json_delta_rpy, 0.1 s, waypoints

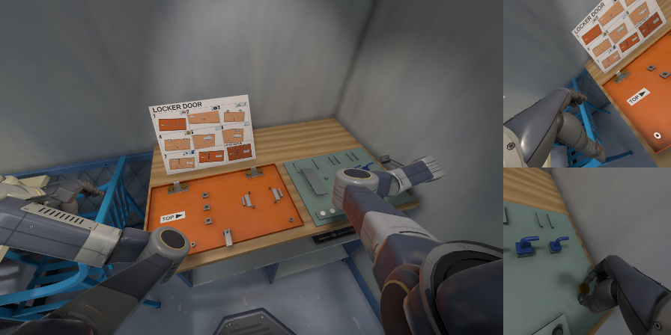R 480 -675 39, 0 0 -100, 69 -73 0, 9, tips 15 29 124, 15 63 126, 6 44 68, -10 40 60, -21 39 54. L 449 349 223, 0 0 -100, -100 0 0, 96, tips 15 12 123, 21 -106 124, 4 -106 125, -13 -107 122, -28 -104 102. Base. Camera 113 -17 666, 67 -13 -73, -19 -98 0

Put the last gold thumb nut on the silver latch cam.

{"right": {"position": {"x": 4.1, "y": 17.3, "z": 12.4}, "rotation": {"roll": 0.1, "pitch": 0.0, "yaw": -0.1}, "grip": 0.00, "thumb": {"thumb_x": 0.9, "thumb_y": 14.6, "thumb_z": -3.9}, "index": {"index_x": 2.1, "index_y": -15.0, "index_z": -4.6}, "middle": {"middle_x": 0.0, "middle_y": -0.1, "middle_z": -1.7}, "ring": {"ring_x": -0.1, "ring_y": 0.2, "ring_z": -0.8}, "little": {"little_x": 0.4, "little_y": 0.0, "little_z": -0.4}}, "left": {"position": {"x": 0.0, "y": 0.2, "z": -0.1}, "rotation": {"roll": -0.1, "pitch": -0.1, "yaw": 0.0}}, "base": {"forward": -0.3, "left": -0.1, "turn_left": 0.0}}
